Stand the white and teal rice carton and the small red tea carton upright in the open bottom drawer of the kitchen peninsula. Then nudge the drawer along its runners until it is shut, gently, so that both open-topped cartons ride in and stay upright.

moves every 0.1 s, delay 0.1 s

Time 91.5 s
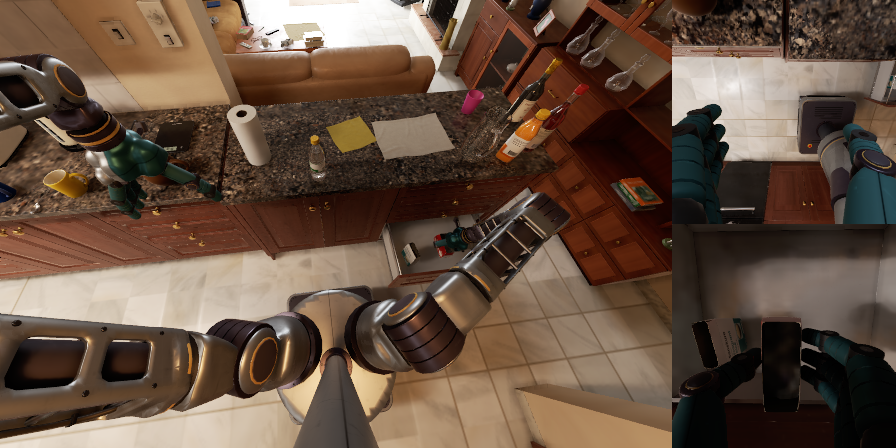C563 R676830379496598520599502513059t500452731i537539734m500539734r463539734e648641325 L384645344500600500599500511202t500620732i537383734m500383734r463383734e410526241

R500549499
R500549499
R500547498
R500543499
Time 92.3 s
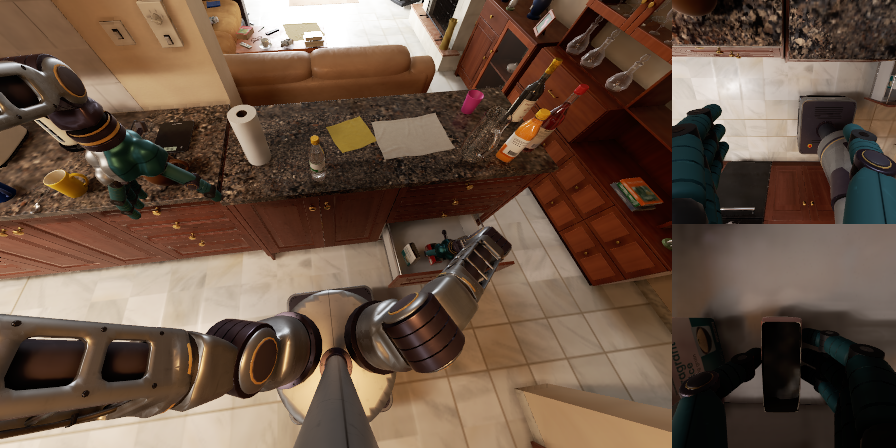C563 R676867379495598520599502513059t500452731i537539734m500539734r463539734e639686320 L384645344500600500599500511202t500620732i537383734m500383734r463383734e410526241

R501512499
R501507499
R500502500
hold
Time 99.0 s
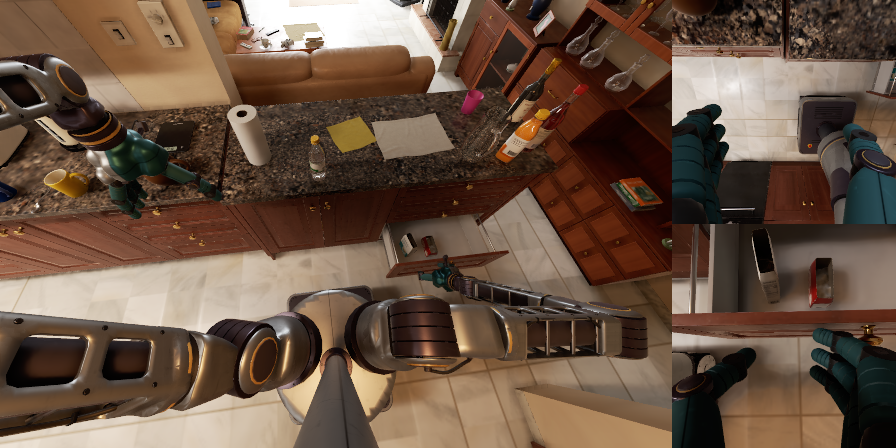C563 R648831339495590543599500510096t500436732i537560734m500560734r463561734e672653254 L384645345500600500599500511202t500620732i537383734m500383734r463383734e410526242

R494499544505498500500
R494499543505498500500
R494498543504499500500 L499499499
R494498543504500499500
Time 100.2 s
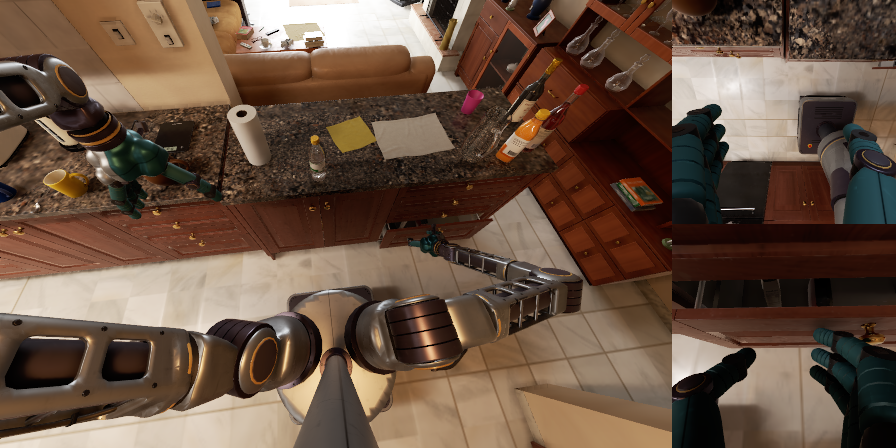C563 R642832393493582557599501511096t500436732i537561735m500560734r463561734e665670280 L384645345500600500599500511202t500620732i537383734m500383734r463383734e410526241

R498498517503500499500
R497498516
R498498514502499499500
R498498514502499500500
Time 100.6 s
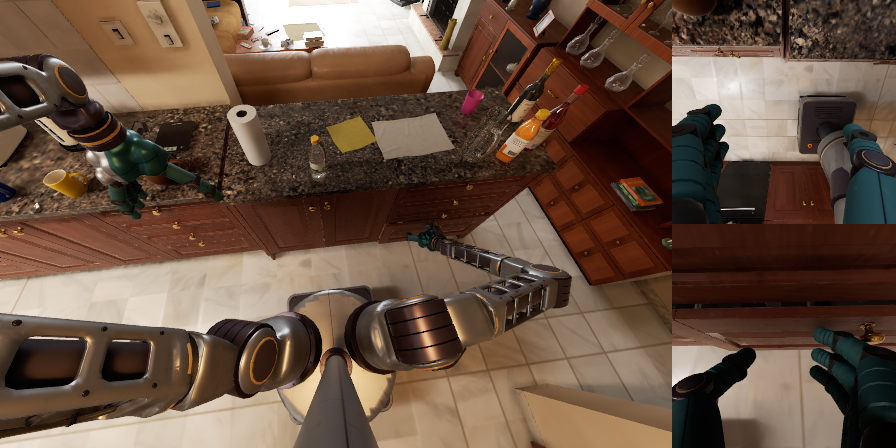C563 R641832401493580559599500511096t500436732i537561735m500560734r463561734e663674284 L384645345500600500599500511202t500620732i537383734m500383734r463383734e410526242

R498498511
R499498506i500500499
R499498502501500499500
Ri500499500
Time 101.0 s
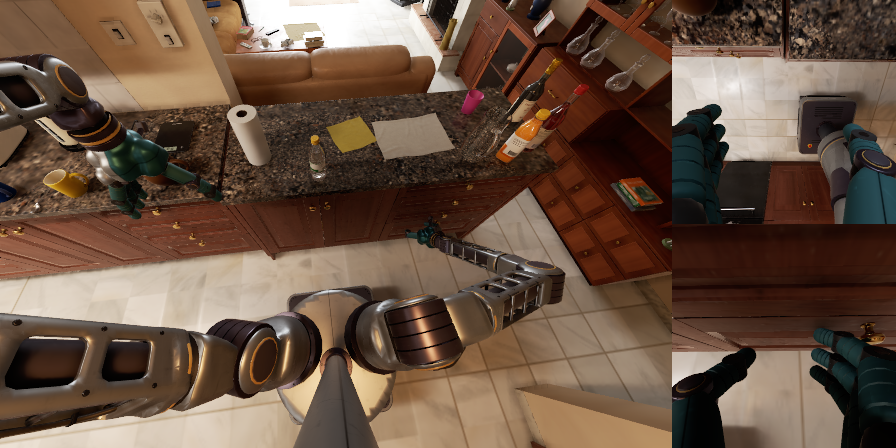C563 R640833406493579560599501511096t500436732i537561735m500560734r463561734e662675287 L384645345500600500599500511202t500620732i537383734m500383734r463383734e411526241

R499497501
hold
R499497500t500497500i500503500m500503500r500503500
R499495495t500492500i500510500m500509500r500509500
R500492488t500486500i500518500m500514500r500514500
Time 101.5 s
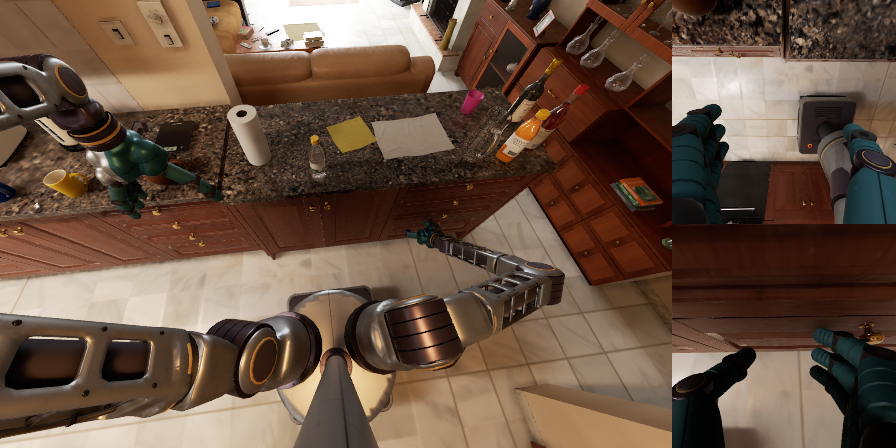C563 R640833406493579561599500511097t500436732i537561734m500561734r463561734e662676286 L384645345500600500599500511202t500620732i537383734m500383734r463383734e410526241

R503489478t500488500i500514500m500512500r500512500
R505485469i500506500
R505482462
R504481458i500499500
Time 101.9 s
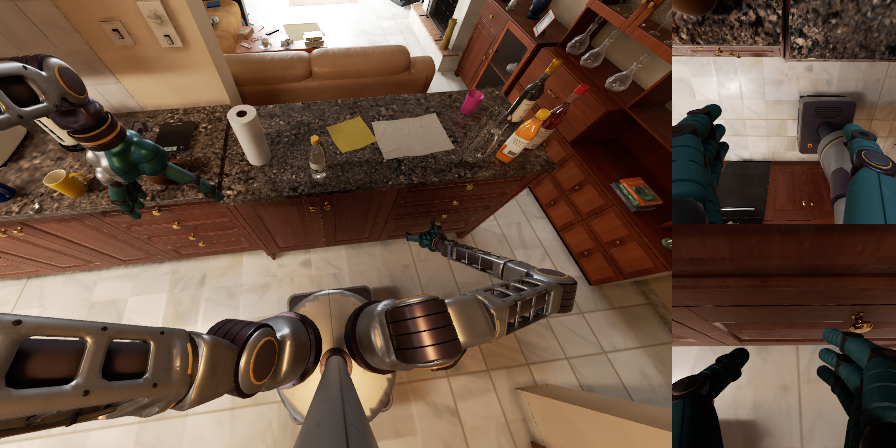C563 R641828397494579561599499511123t500423732i537577734m500575734r463575735e665672278 L384645345500600500599500511202t500620732i537383734m500383734r463383734e410526241

R504483460
R504485465
R503489475
R501492484 L499499499
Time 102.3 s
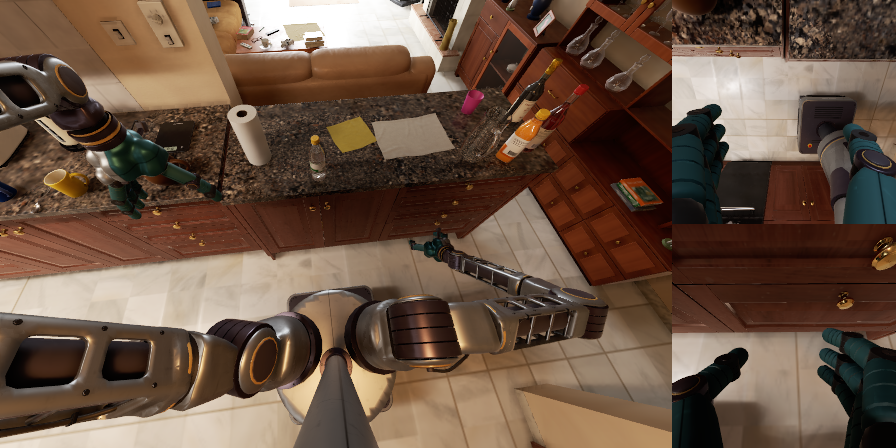C563 R643821381494579561599499511125t500422732i537576734m500575734r463575734e669665262 L384645345500600500599500511202t500620732i537383734m500383734r463383734e411526242

R500496492
hold
hold
hold
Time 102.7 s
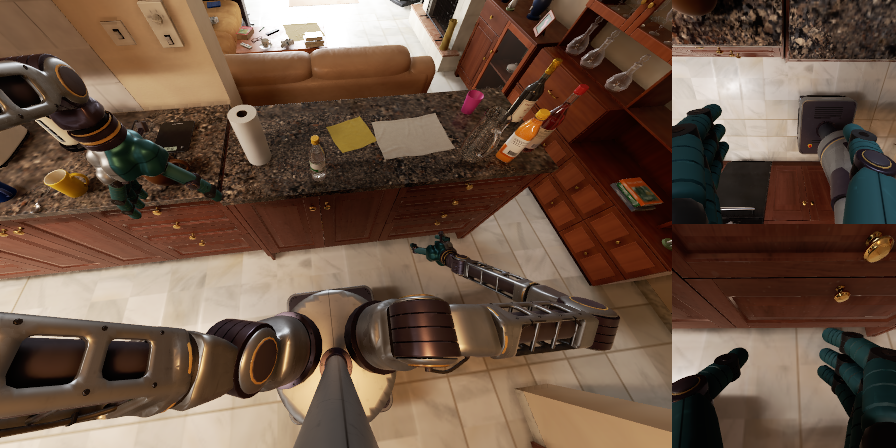C563 R644820377493579561599500512125t500422732i537576734m500575734r463575734e670664258 L384645345500600500599500511202t500620732i537383734m500383734r463383734e411526242

hold
hold
R499497500
L499499499
hold
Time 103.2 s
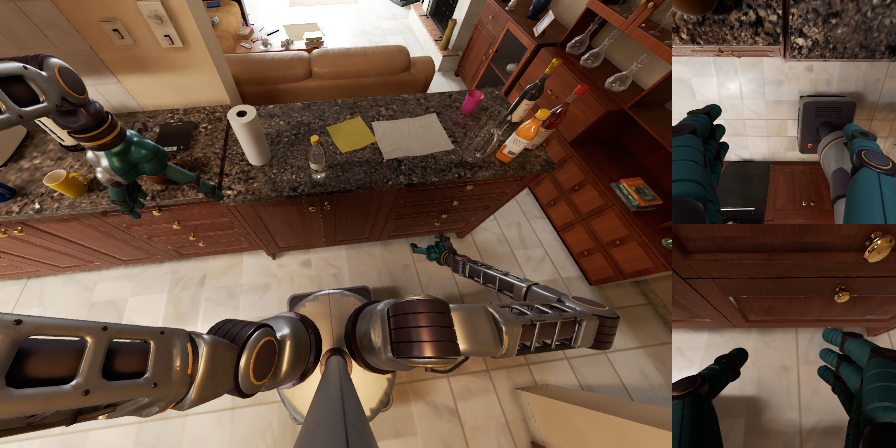C563 R644820377493579561599500512125t500422732i537576734m500575734r463575734e670664258 L384645345500600500599500511202t500620732i537383734m500383734r463383734e410526242

R499498500 L499499499
hold
hold
hold
hold
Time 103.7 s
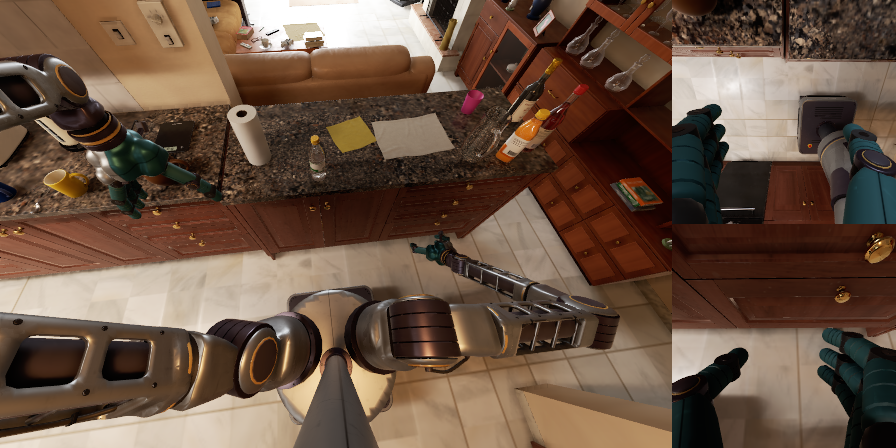C563 R643820377493579561599500512125t500422732i537576734m500575734r463575734e670664258 L384645345500600500599500511202t500620732i537383734m500383734r463383734e410526242

hold
hold
hold
hold
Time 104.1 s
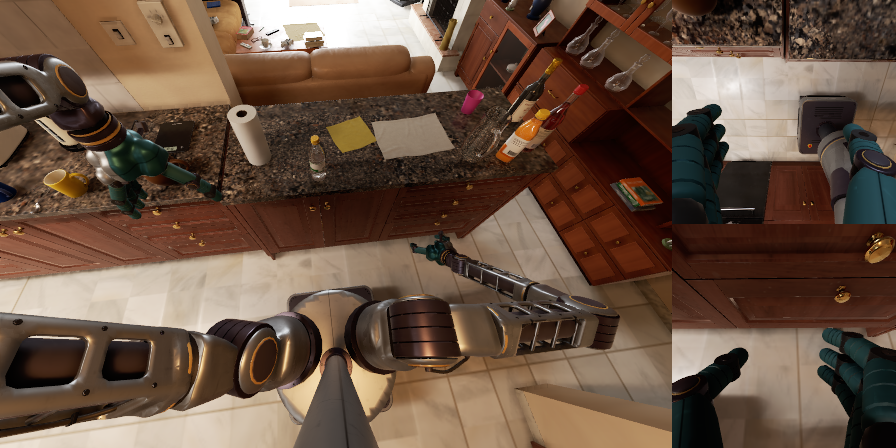C563 R643820377493579561599500512125t500422732i537576734m500575734r463575734e670664258 L384645345500600500599500511202t500620732i537383734m500383734r463383734e410526242

hold
hold
hold
hold
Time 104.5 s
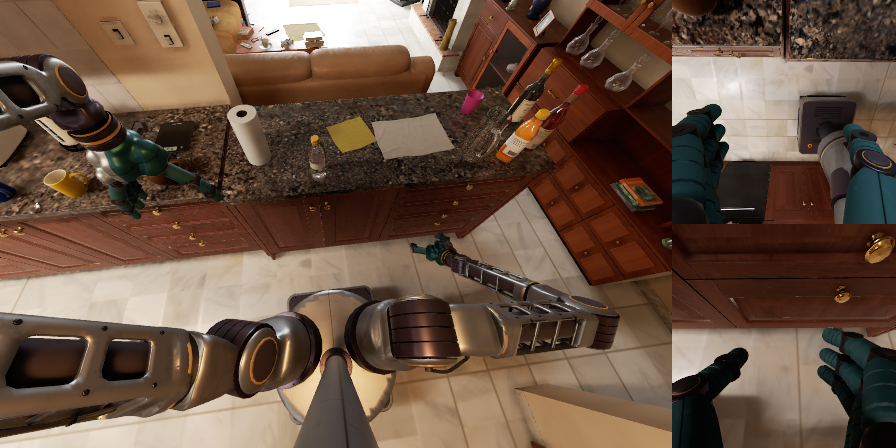C563 R643820377493579561599500512125t500422732i537576734m500575734r463575734e670664258 L384645345500600500599500511202t500620732i537383734m500383734r463383734e410526242

done
